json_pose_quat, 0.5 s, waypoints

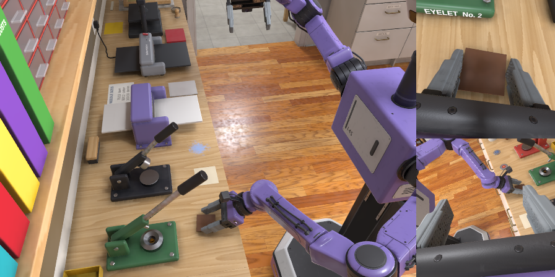R 437 -244 501, 10 87 -49, 98 -16 -8, 94. L 618 77 27, 78 -12 -61, -15 -99 0, 59. Camera 690 621 933, -10 -70 -70, -99 16 -1
{"right": {"position": [0.437, -0.244, 0.501], "rotation": [0.353, -0.669, -0.544, -0.363], "gripper": 0.094}, "left": {"position": [0.618, 0.077, 0.027], "rotation": [0.033, 0.894, -0.067, 0.441], "gripper": 0.059}}

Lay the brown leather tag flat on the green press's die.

{"left": {"position": [0.618, 0.077, 0.048], "rotation": [0.033, 0.895, -0.067, 0.440], "gripper": 0.049}}
